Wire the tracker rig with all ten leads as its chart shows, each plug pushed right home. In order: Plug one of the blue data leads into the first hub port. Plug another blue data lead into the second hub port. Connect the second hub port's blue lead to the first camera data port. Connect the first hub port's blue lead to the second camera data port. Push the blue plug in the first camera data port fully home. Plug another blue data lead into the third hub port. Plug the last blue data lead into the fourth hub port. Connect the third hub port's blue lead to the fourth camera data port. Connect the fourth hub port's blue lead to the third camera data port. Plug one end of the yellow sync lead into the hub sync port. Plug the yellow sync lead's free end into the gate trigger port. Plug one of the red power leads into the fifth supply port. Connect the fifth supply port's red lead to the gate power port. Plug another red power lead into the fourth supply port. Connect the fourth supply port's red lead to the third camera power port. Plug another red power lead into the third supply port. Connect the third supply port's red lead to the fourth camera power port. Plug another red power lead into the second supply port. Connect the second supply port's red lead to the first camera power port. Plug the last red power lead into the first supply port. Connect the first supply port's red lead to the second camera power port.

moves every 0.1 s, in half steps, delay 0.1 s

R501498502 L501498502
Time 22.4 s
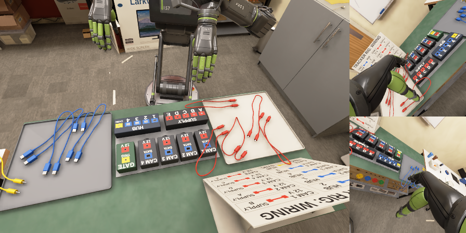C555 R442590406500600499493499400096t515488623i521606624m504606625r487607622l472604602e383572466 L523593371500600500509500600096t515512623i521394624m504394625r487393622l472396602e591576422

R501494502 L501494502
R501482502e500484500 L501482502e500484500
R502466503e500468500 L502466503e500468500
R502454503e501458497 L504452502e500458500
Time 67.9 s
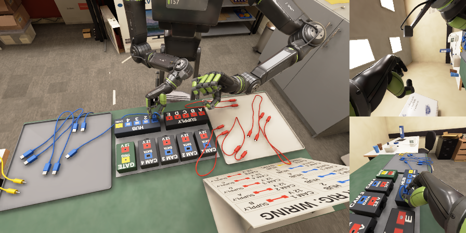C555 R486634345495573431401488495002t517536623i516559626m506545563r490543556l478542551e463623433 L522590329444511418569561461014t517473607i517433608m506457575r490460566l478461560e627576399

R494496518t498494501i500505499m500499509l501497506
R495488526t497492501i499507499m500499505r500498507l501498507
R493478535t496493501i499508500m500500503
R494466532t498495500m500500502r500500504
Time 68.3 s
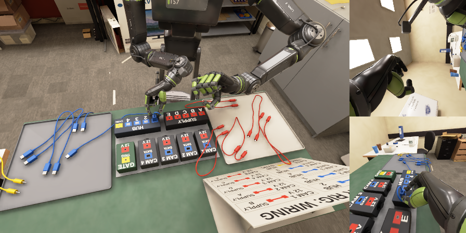C555 R485633349495573432401488495009t516530624i515564625m506544570r490540563l479539558e463623435 L522590329444511418569561461014t517473607i517433608m506457575r490460566l478461560e627576399

R495454529t500499500i500501500l500500501
R495444526m500500502e500498496
R497438521m500500502e510498496
R495448515e521500503
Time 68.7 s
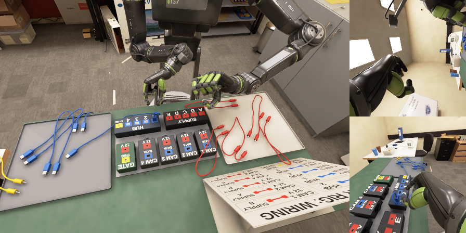C555 R484620355495573432401488495013t515527624i515567625m506544573r490540566l479539559e463623437 L522590329444511418569561461014t517473607i517433608m506457575r490460566l478461560e627576398

R496466512e521502508
R498484508e512500504 L499498503
R499494503e504500502
hold
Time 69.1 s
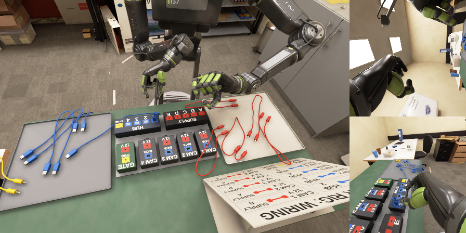C555 R484616357495573432401488495013t515527624i515566625m506544574r490540566l479539559e466624438 L522590329444511418569561461014t517473607i517433608m506457575r490460566l478461560e627576398

hold
B500499501
B501493510
B504481527
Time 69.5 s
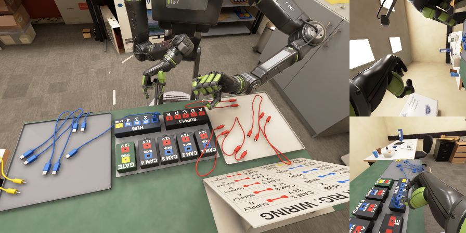C555 R484616356495573432401488495013t515527624i515566625m506544574r490540566l479539559e466623438 L523590329445511417569561461014t517473607i517433608m506457575r490460566l478461560e627576399

B507469545
B510462556
B511459559
B509461555
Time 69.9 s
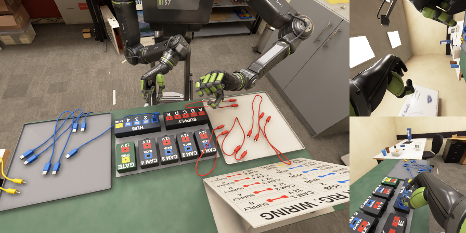C555 R484616349506573432403489479013t515527624i515566625m506544574r490540566l479539559e453624426 L526589328459511410575561473014t517473607i517433608m506457575r490460566l478461560e618576414

B507469545
B505481529
L508498505498500501500
hold
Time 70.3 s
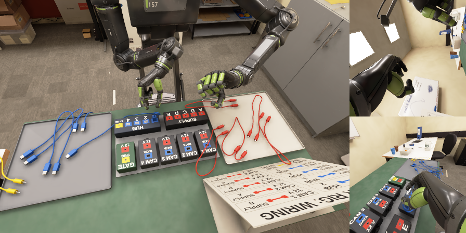C555 R485616344513573433405489470013t515527624i515566625m506544574r490540566l479539559e448623419 L529590328467510406577561480014t517473607i517433608m506457575r490460566l478461560e613576422

hold
hold
hold
hold
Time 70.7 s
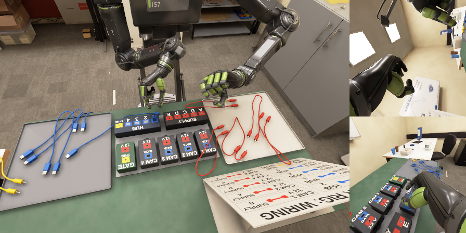C555 R487616345512573432405488470013t515527624i515566625m506544574r490540566l479539559e448623419 L531590329467510406577561480014t517473607i517433608m506457575r490460566l478461560e613576422

hold
hold
R494500490503494501500 L499498503
R485500476506488501500
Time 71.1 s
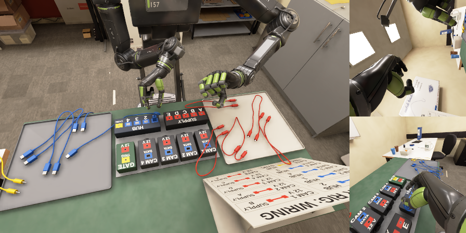C555 R486616344513573433406488469013t515527624i515566625m506544574r490540566l479539559e448623419 L530590328467510406577561480014t517473607i517433608m506457575r490460566l478461560e613576422

R475502459508478502500
R468502445509470504500
R464502438510468505500
R464502438511466507500e443488458
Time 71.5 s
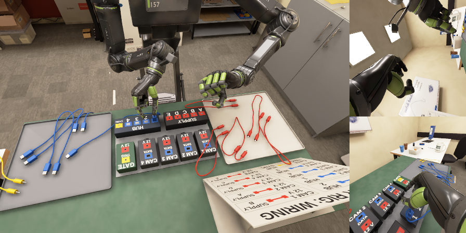C555 R480617332523579443415488449013t515527624i515566625m506544574r490540566l479539559e438623413 L530590328467510406577561480014t517473607i517433608m506457575r490460566l478461560e613576422

R464502442511466507500e437486459
R464502449511466507500e438482465
R460502461510466508500e435482474
R459502471510466508500e432480481
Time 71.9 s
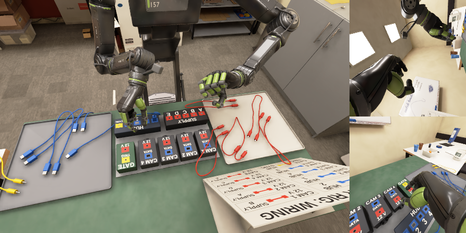C555 R474619322531584455429489430013t515527624i515566625m506544574r490540566l479539559e428620406 L530590328467510406577561480014t517473607i517433608m506457575r490460566l478461560e613576422

R457504477510466508500
R459502479508466509500
R459502479507466512500
R460502478507466512500
